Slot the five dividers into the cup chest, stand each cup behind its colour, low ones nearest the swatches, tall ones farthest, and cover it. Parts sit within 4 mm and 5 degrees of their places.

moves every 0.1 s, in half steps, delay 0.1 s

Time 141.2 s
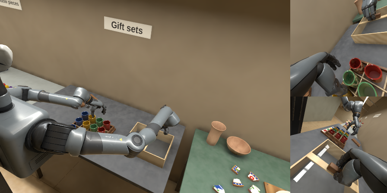C532 R526700448496600502409496540010t517534623i525561624m506561624r487540561e496640374 L428687482500600501423500437060t517492624i527416625m506416624r487460566e318647465

L392468547498490499500r500500501
R500496500t505531486i499484494m500483492r500501497 L382490553498488499500
R500478500t505530487m500484492 L379500554499488502500
R500454500t504529487i499485494r500501498 L380500553499488502500
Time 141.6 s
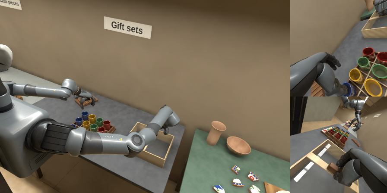C532 R526698448496600501408496540010t517534623i525561624m506561625r487541558e497640374 L403684494500600500428500430060t517492624i527416625m506416624r487460567e296641460

R500422500t504527488m500485493r500501499 L380498553500488500500e410450460
R490398502t504526489i499486495r500501499 L378498552500488500500
R460396508m500486493r500501499 L378498552500490500500
R427414514e512478464 L378500552500490500500
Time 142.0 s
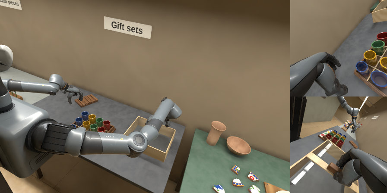C532 R523680449497600502409496540010t517534623i525561625m506561625r486542557e499635369 L377683505500600500434500425060t517492624i527415625m506416624r487460567e278630450

R398448519t504525490e509488462 L377500553500488500500
R379474525e504500471 L382498553500488500500
R371490527e500508482 L391498549499490502500
R371492527e499508493 L406500541499490502500
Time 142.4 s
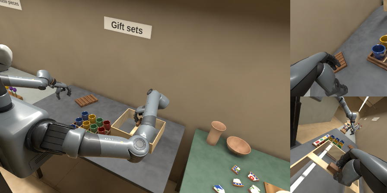C532 R495672455497600501408497540010t517534623i525561625m506560624r486543556e500634363 L350684518500600500441500419060t517492624i527416625m506416624r487460567e269618441

R372492528 L432500530500492500500
R371490527502500501500 L457500518
R371490527 L479498509
R372490526
